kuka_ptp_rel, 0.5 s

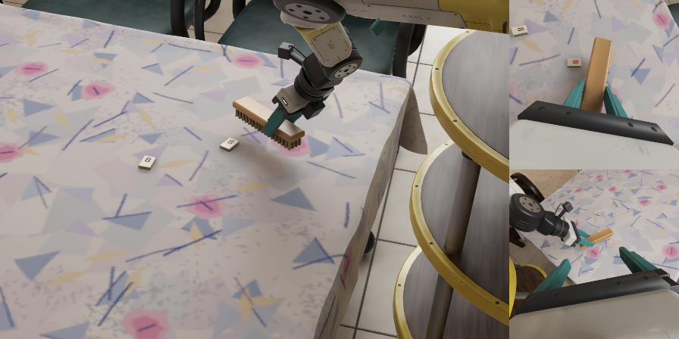R joints 61 48 2 112 62 46 19, 458 -405 769, 52 52 -68, 70 -72 -2, 110. L joints -7 94 37 90 40 -42 101, 578 -248 582, 44 -28 -85, -55 -84 0, 43. Camera 276 1169 1532, 19 -78 -59, -97 -26 3

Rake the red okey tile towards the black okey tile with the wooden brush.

L: PTP_REL {A1 0.92, A2 2.26, A3 -1.07, A4 -3.01, A5 -1.71, A6 2.00, A7 -0.43}
L: GRIP(33.4)
